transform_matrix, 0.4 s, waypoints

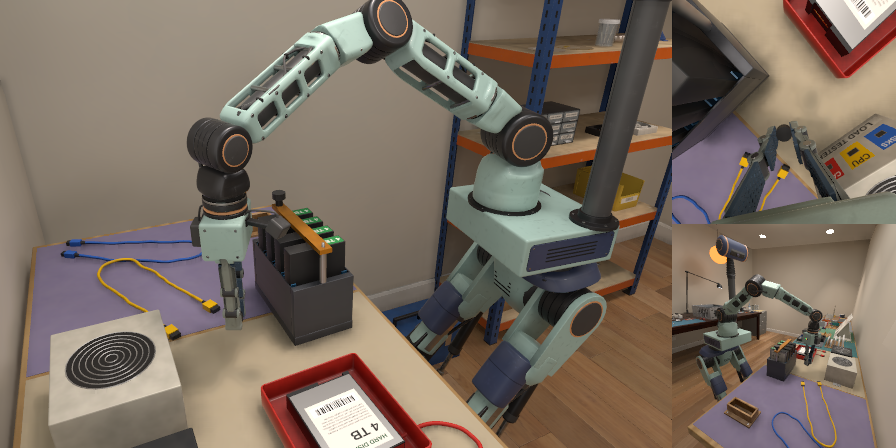R 622 124 76, 0 -2 -100, 32 95 -2, 23. Base. Camera 696 808 569, -30 -84 -44, -94 33 1
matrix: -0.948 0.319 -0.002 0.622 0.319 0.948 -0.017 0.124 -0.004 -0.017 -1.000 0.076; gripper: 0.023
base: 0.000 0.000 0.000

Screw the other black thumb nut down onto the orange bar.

matrix: -0.888 -0.459 0.001 0.622 -0.459 0.888 -0.020 0.125 0.008 -0.019 -1.000 0.146; gripper: 0.000
